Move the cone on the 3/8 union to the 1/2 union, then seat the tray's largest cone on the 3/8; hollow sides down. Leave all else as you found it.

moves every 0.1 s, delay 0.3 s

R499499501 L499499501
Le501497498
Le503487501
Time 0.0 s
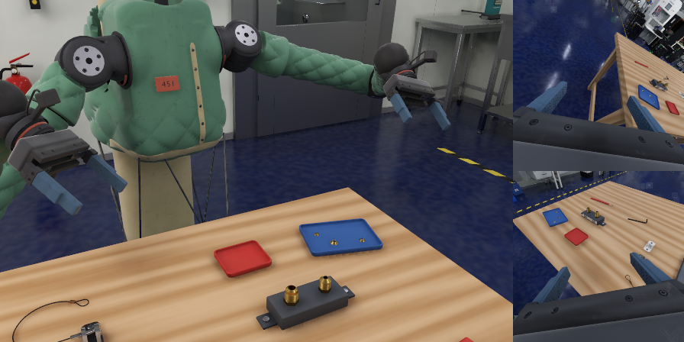C526 R446585399577555467474479406110e331649457 L601585487521546414410474464110e615603649

Le504482503
Le504482503
L500498501e504482503
Le503483502
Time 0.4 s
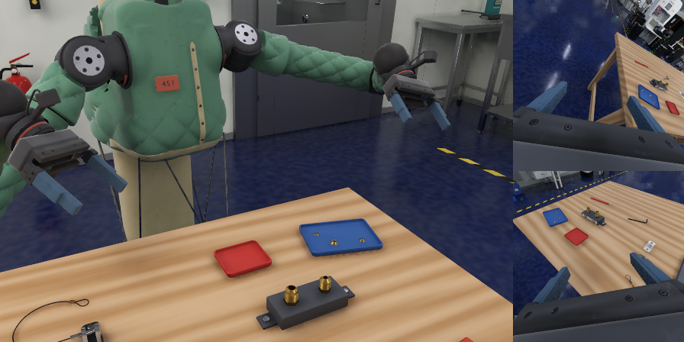C526 R446585399577555467474479406110e331649457 L601585487521546414411474464110e616598651

Le503484502
Le502485499
Le502488499
Le502487499
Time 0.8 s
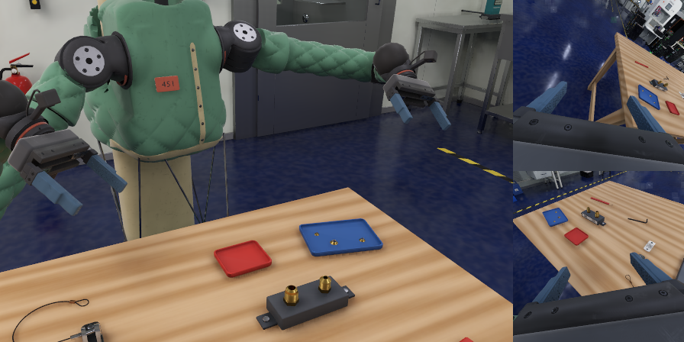C526 R446585399577555467474479406110e331649457 L602585487521546414411474464110e618589653

Le502488499
Le502487499
Le502489499
hold
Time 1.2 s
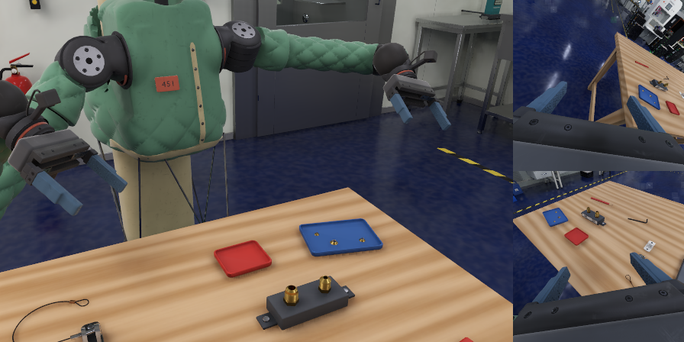C526 R446585399577555467474479406110e331649457 L602585487521546414411474464110e618583655

hold
R500498500
hold
hold
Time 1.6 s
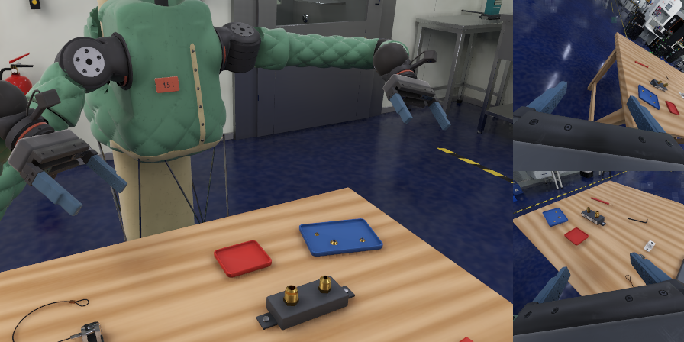C526 R446585399577555467474479406110e331649456 L602585487521546414411474464110e618579655

L494499494500500499497
L489500486501501499491
L483501476501502499500
L478502468501502498493
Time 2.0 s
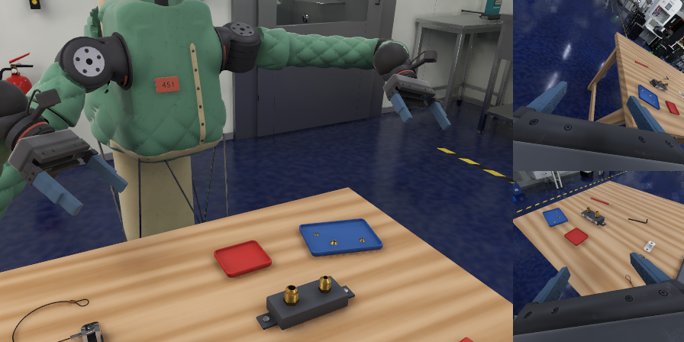C526 R446584399577555467474479406110e331649456 L601585486521546414410474464110e619580653

L473502462502502497500
L471502459502502497492
L469502457502503497500
L470502458502503498493
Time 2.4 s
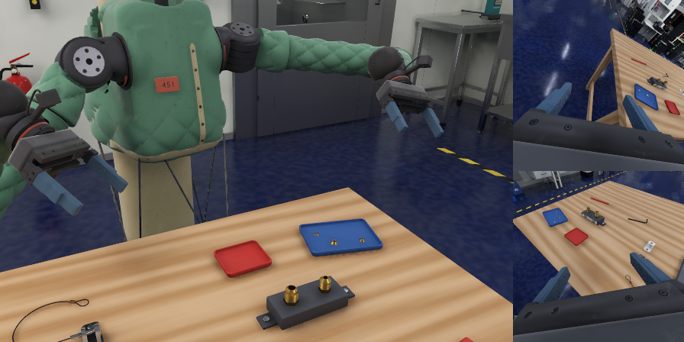C526 R446585399577555467474479406110e331649456 L592587472520548415409478466094e622586636

L470502459502503498500
L471502459502502497493
L471503458502502497500
L472502459502503497492
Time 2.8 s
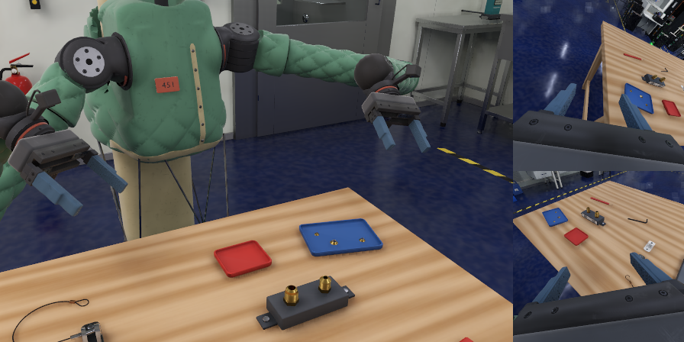C526 R446585399577555467474479406110e331649456 L579588453518550415407482469079e623591610

R500498502 L472502460502503498500
L471502460502503498493
L472502460502502497500
L472502459502502497493
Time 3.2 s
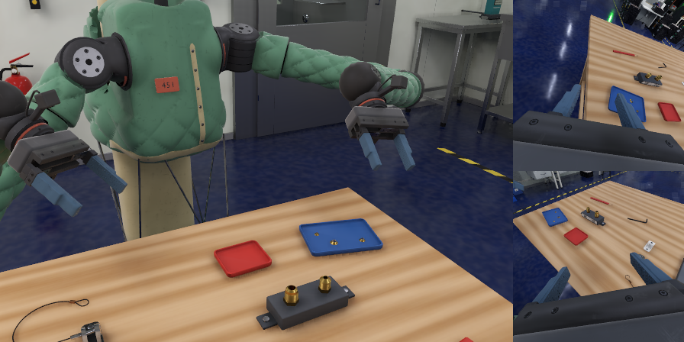C526 R446585399577555467474479406110e331649456 L566590434517553417405487473064e619593585

L471502459502503498500
L472502460502503498492
L472502460501503497500
L472503460501503497493
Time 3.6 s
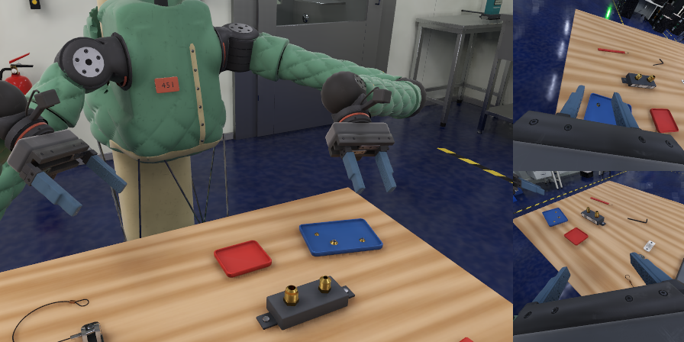C526 R445585399577555467474479406110e331649456 L553592415515555418403492476050e611593563

L472502460502502498500
L473501461502502498494
L475502465502502497500
L479501470501502498500
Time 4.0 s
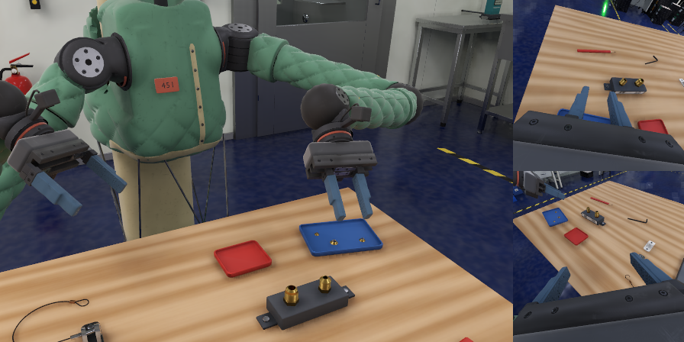C526 R445585399577555467474479406110e331649456 L541594396514557419402496480035e601591543

L485499478500502499500
L490500486500501499500
L496499494
L498498499500500500497
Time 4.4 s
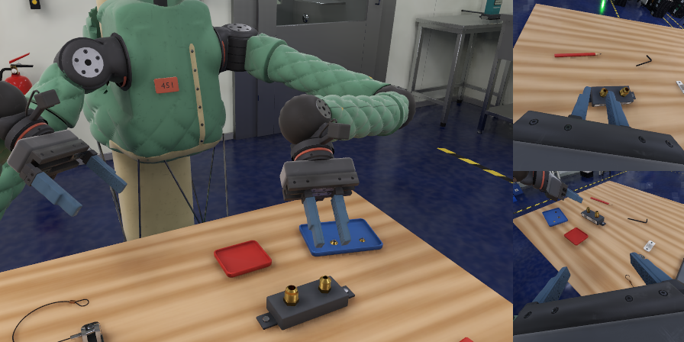C526 R445585399577555467474479406110e331649456 L531595382514559420401500483029e592588530

L500498501500500500497
L500498502500500500497
hold
hold
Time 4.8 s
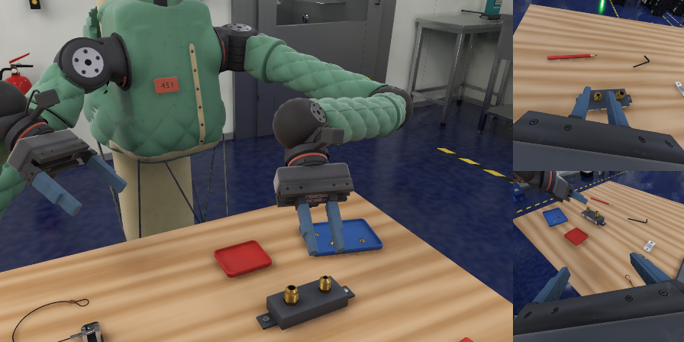C526 R445585399577555467474479406110e331649456 L530595380514559420401500483027e590588528

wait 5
L501497502
L501497503
hold
hold
L500502498
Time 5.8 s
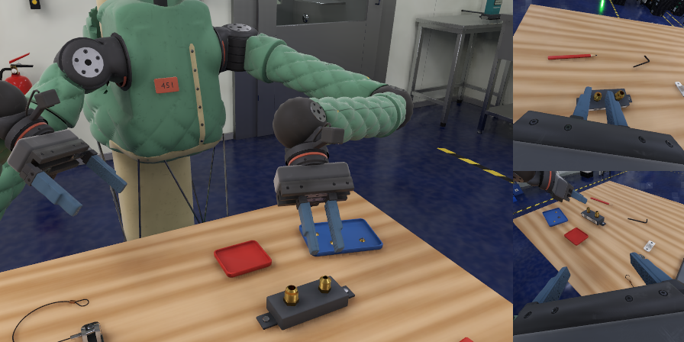C526 R446585399577555467474479406110e331649456 L530595381514559420401500483026e591588528

L500507496
L499510494500501500500
L500510493
L500508495
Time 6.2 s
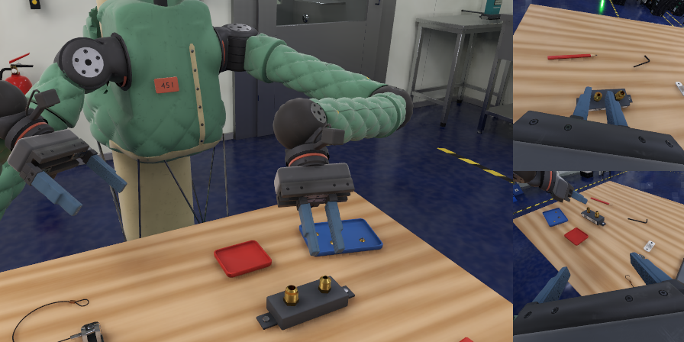C526 R445585399577555467474479406110e331649456 L530596380514559420401500483026e590588528

L500506497
L501504497
L501504498
L500502500
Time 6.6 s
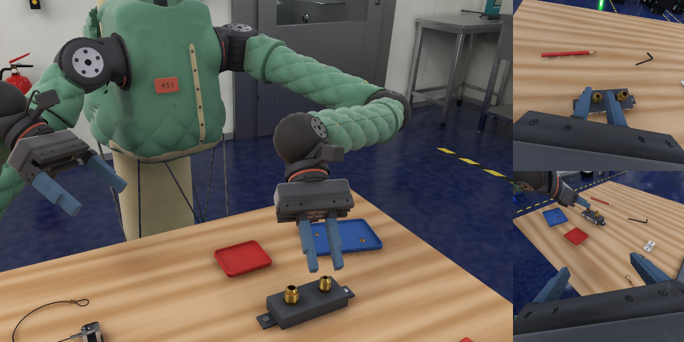C526 R446585399577555467474479406110e331649456 L530602377513559420401500484026e588591526

hold
hold
hold
hold
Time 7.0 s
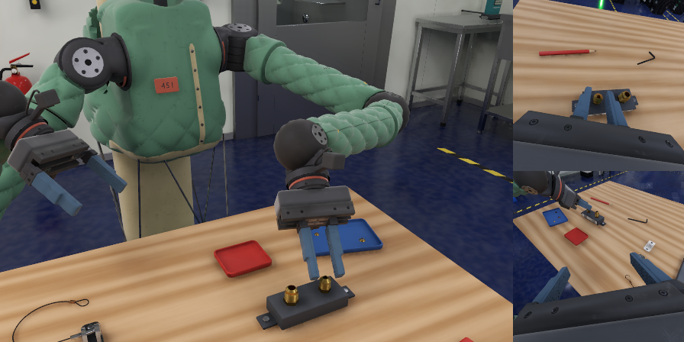C526 R445585399577555467474479406110e331649456 L530603376513559420401500484026e588591526

hold
hold
hold
hold
L500499500
L500499500501500501500
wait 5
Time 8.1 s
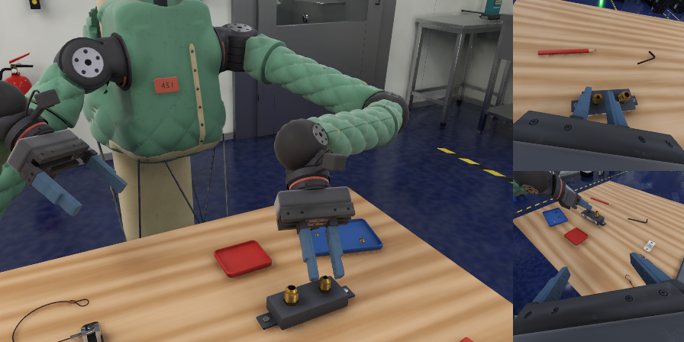C526 R445585399577555467474479406110e331649456 L530603376513560421401500484026e588591526

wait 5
L500498501501500500500
hold
hold
L500499501
hold
hold
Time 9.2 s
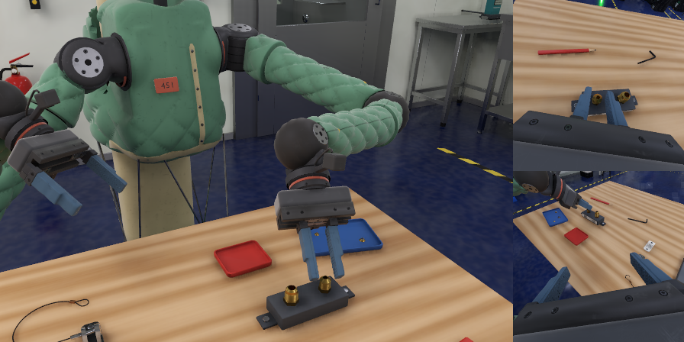C526 R445585399577555467474479406110e331649456 L530603375513561421401500484026e587591525

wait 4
L500498502501500500500
hold
hold
L500498501
hold
hold
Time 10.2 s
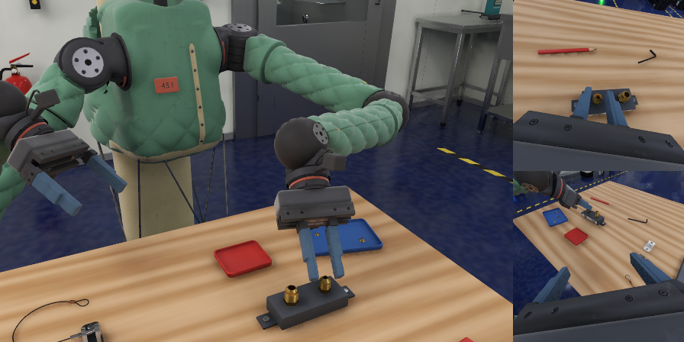C526 R445585399577555467474479406110e331649456 L530603376513561422401500484026e587590525

hold
hold
hold
hold
hold
L500498501500500500474
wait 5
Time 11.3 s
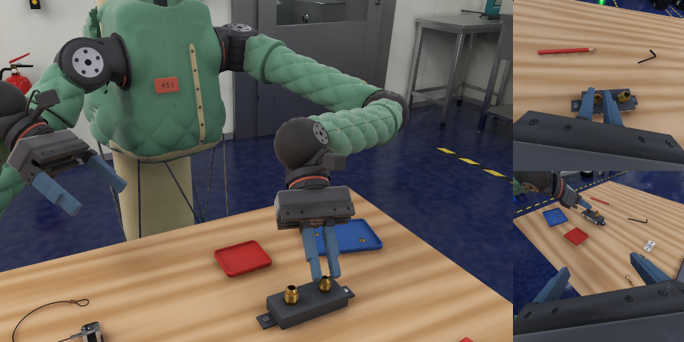C526 R445585399577555467474479406110e331649456 L530603375513561422401500484015e587590525

L500493502500500500508
L500488501
L498486500
L494487498
L487491495
L482495493
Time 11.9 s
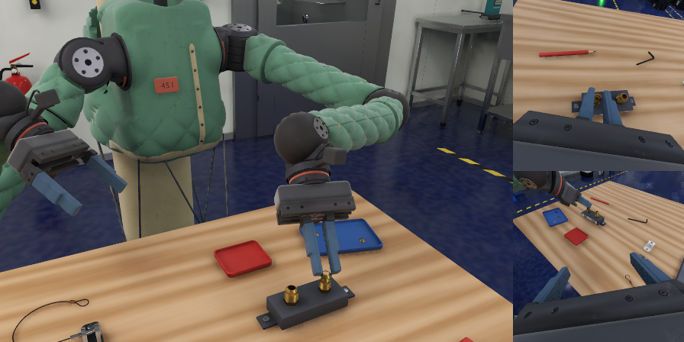C526 R445585399577555467474479406110e331649456 L529600375513562422401500484016e587588524

L479498492
L479498492
L485501494
L491503497
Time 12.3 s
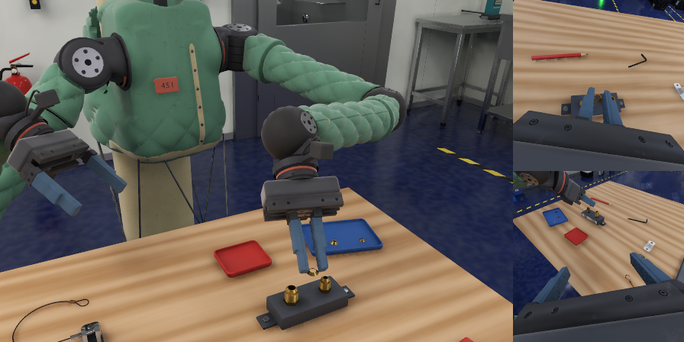C526 R445585399577555467474479406110e331649456 L522598372513562422401500484016e582587519

L496505499
L498506501
L500504501
L500500501
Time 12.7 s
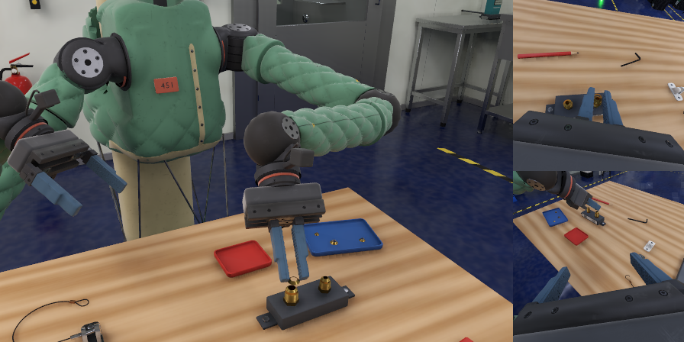C526 R446585399577555467474479406110e331649456 L517600370513562422401500484016e579587516

hold
hold
hold
L501500502
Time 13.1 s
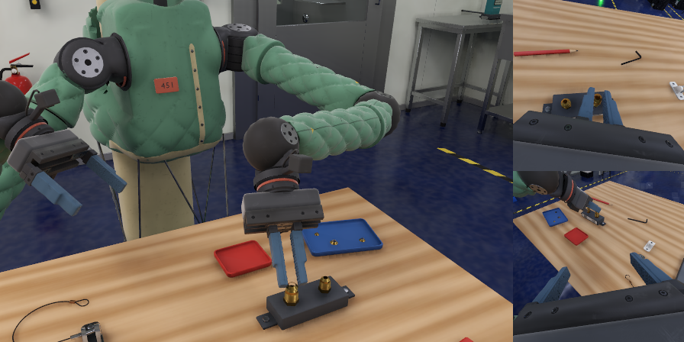C526 R445585399577555467474479406110e331649456 L517601369513562422401500484016e579588516

L501501502
hold
L500499501
hold
hold
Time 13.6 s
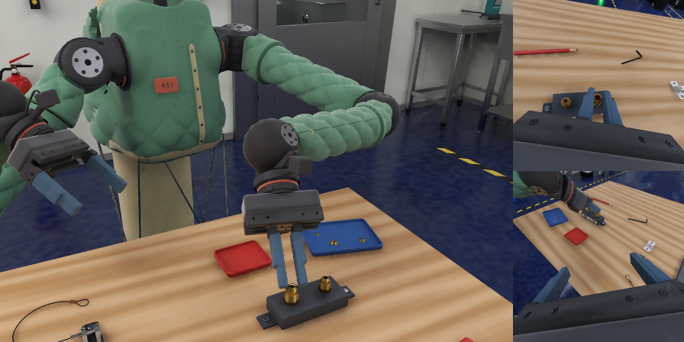C526 R445585399577555467474479406110e331649456 L517602370513562422401500484016e579589516

L500499501500500500510
L500499501500500500504
L501498501500500500509
L501498502
L500498502
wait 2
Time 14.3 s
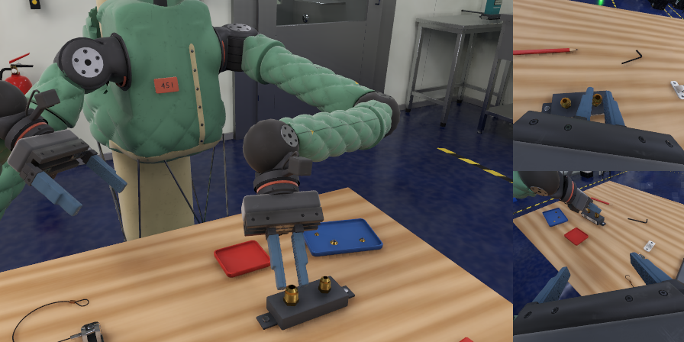C526 R446585399577555467474479406110e331649456 L517602369513562422401500484020e579589516

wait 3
L500491501
L500484502
L502482505
L504484508501500501500
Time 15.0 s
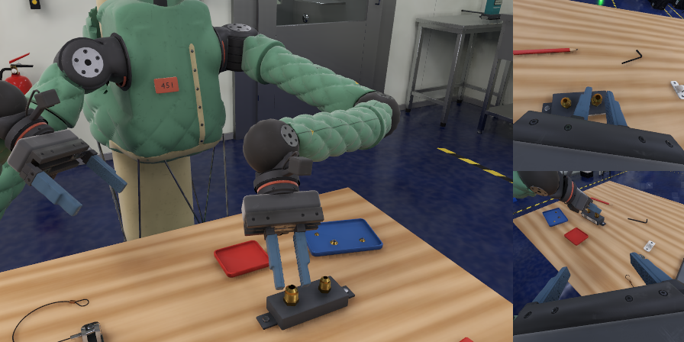C526 R445585399577555467474479406110e331649456 L517602370513562422401500484025e579588516

L506489510505500501500
L507497513510500502500
L509501519513500502500
L513502526515500503500
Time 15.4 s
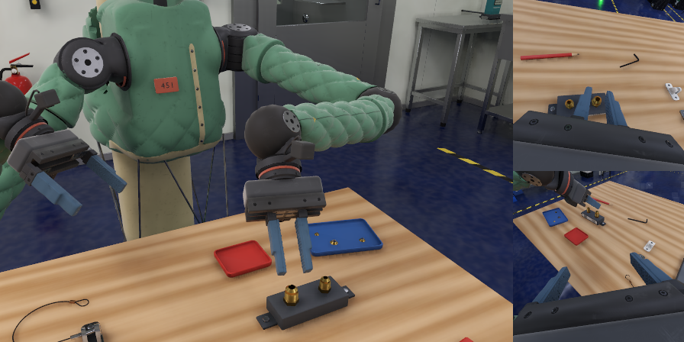C526 R445585399577555467474479406110e331649456 L518595372512563423401500484025e581584517

L514503529517500503500
L514504529517500503500
L514503529517500503500
L515503530518500503500
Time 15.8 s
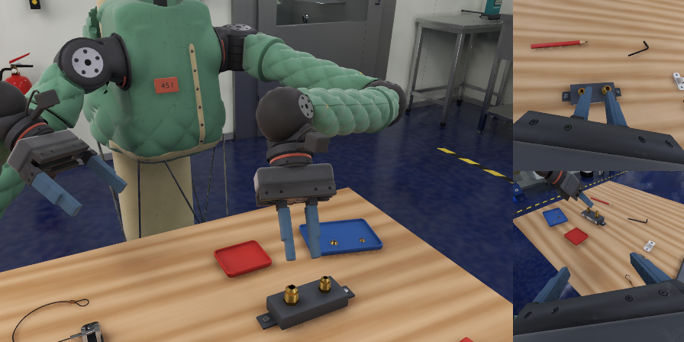C526 R446585399577555467474479406110e331649456 L523597380510578438401500484025e584580519

L514503529517500503500
L514502530517500503500
L515502530518500503500
L515502529518500503500
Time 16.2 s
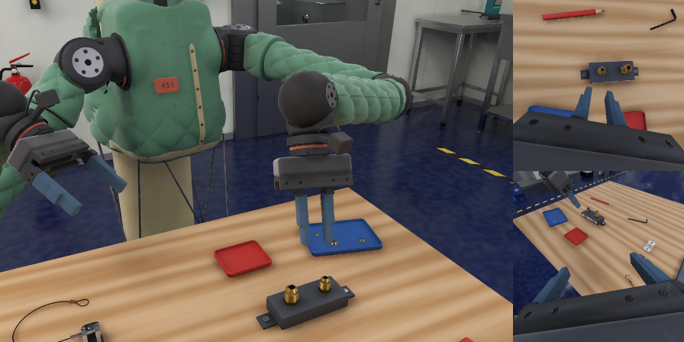C526 R445585399577555467474479406110e331649456 L529599393506591460401500484025e587578522

L512502527517500503500
L510503524516500502500e498490497
L509509520512500502500e501489500
L508514516507500501500e503497503
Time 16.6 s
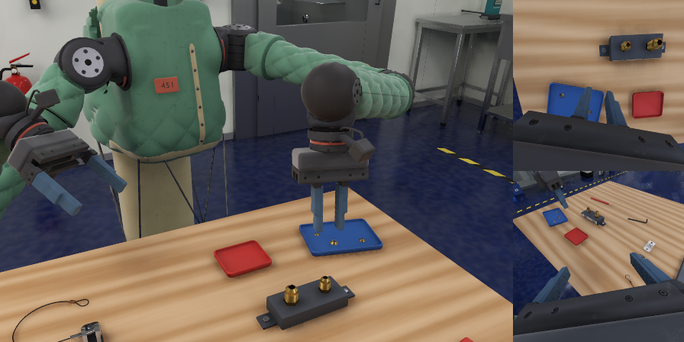C526 R446585399577555467474479406110e331649456 L535600404502598481401499484025e588576524

L505516510
L502513503
L500507501
hold
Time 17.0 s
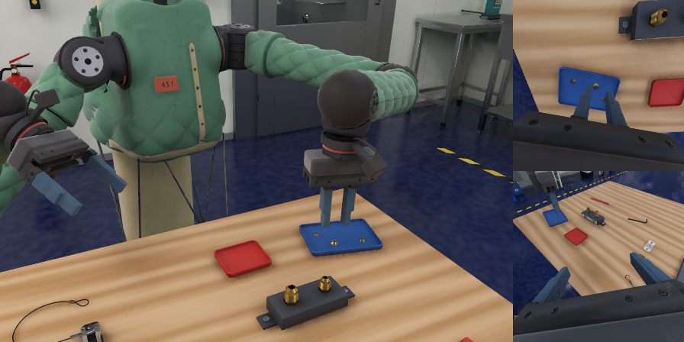C526 R445585399577555467474479406110e331649456 L539606413500600500401500484025e591574526

hold
hold
hold
hold
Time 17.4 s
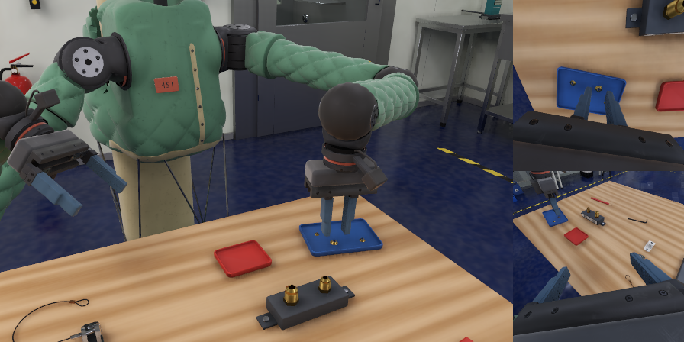C526 R445585399577555467474479406110e331649456 L539609413500600500401500484025e591575526

hold
L499498501
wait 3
L500502501500499500497
L500506500
L500508500
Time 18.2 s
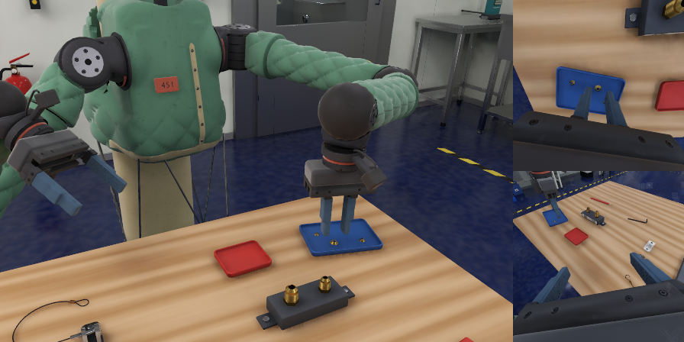C526 R445585399577555467474479406110e331649456 L539609413500600500401500484025e591575526

L500507501
L500506502
L500504502
L500503501
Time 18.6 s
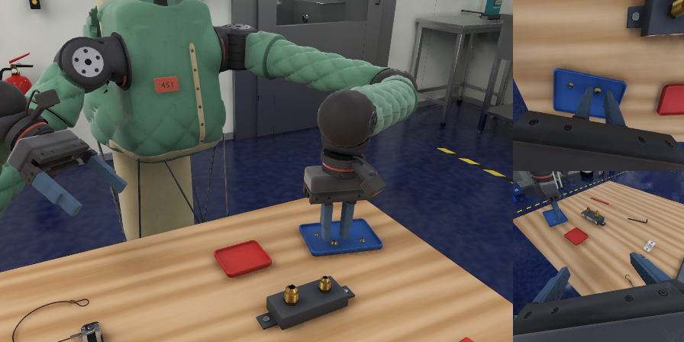C526 R446585399577555467474479406110e331649456 L539612412500600500401500483022e591577526

L500503501500500500497
hold
hold
hold
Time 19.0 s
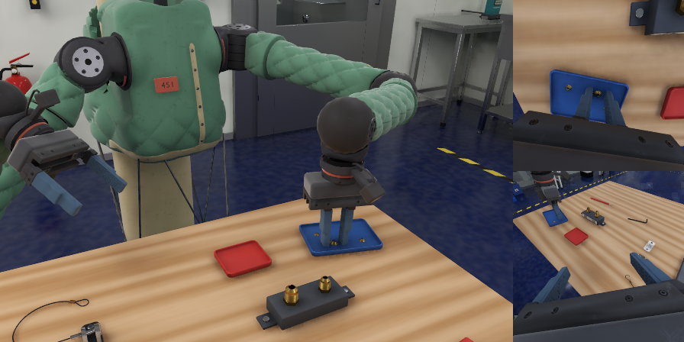C526 R445585399577555467474479406110e331649456 L539614412500600500401500483022e591578526

hold
L500500501500500500497
hold
L500500501500500500497
hold
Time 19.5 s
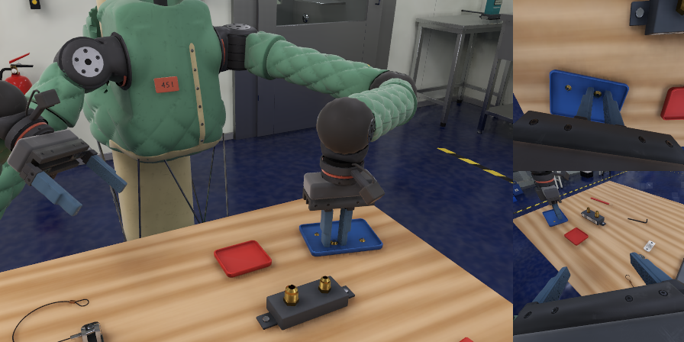C526 R445585399577555467474479406110e331649456 L539614412500600500401500483016e590578526

L500500501500500500497
hold
hold
hold
L500493502
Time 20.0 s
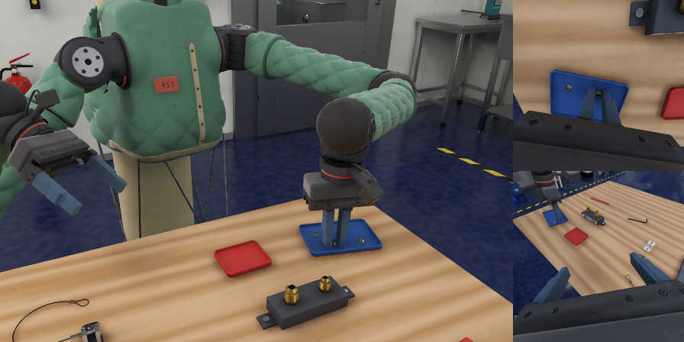C526 R445585399577555467474479406110e331649456 L539614412500600500401500483013e590578526

L500485501
L500475501
L499470499
L498470492
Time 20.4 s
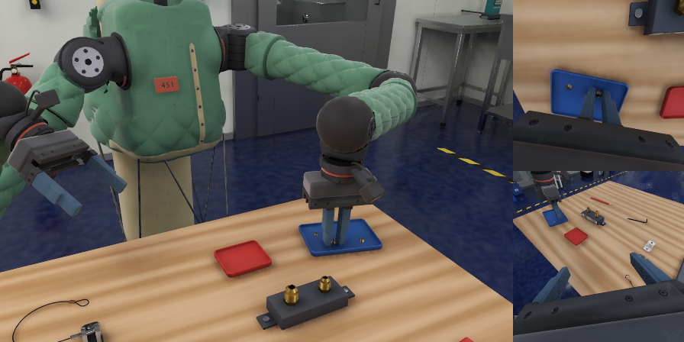C526 R446585399577555467474479406110e331649456 L539612412500600500401500483013e590577526

L496475483
L491484470e472487471
L489492460e464489466
L488494454e457491462
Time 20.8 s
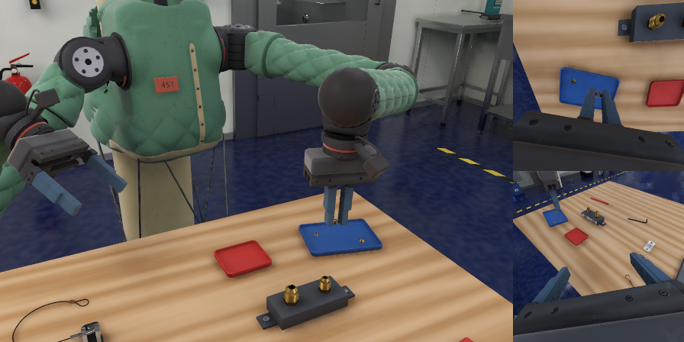C526 R445585399577555467474479406110e331649456 L538600408500600500401500483013e587570522

L487495453e451492462
L489496458e452491466
L491496466
L494500478
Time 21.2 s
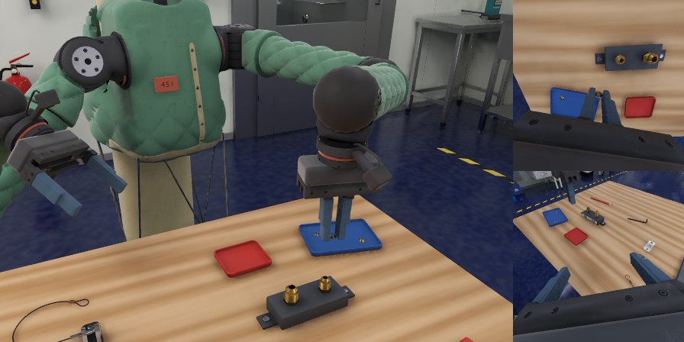C526 R446585399577555467474479406110e331649457 L533598391500600501401500483013e575566511

L497506490
L501504497
R501498501
hold
